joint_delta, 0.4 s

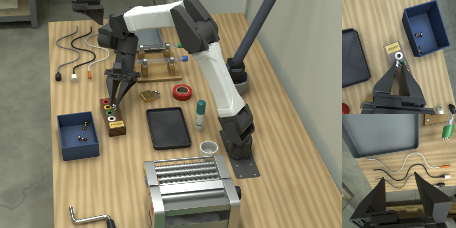R joints 2 24 76 79 91 -1, 401 -293 118, 3 -2 -100, -5 100 -2, 75. L joints 45 33 82 75 117 -68, 395 126 74, 21 43 -88, 90 -43 1, 15. Camera 509 1408 1110, -17 -75 -64, -98 18 5

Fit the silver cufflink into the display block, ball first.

L514563453512553506499
